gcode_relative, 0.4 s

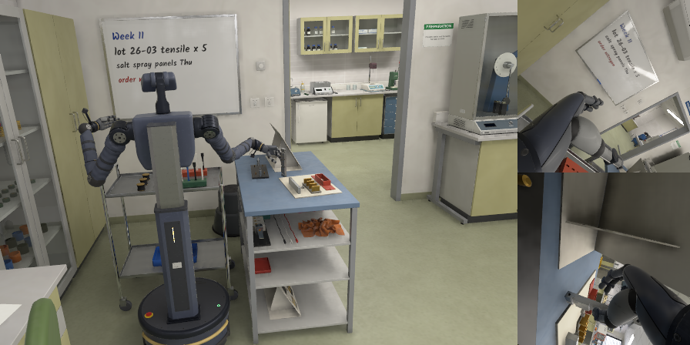R 428 -669 942, -81 -33 -49, 38 -93 0, 36, tips 15 21 124, 23 72 125, 6 72 126, -10 40 66, -22 39 59. L 508 327 1279, 36 -93 8, -93 -35 4, 96, tips 15 12 123, 21 -106 124, 4 -106 125, -13 -107 122, -28 -104 102. Base. Camera -1978 -177 1661, 94 -14 -31, -16 -99 -4

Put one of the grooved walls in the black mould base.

T1 G91 G1 X-31.3 Y-12.3 Z1.7 A-1.2 B3.1 C0.0 S35.6
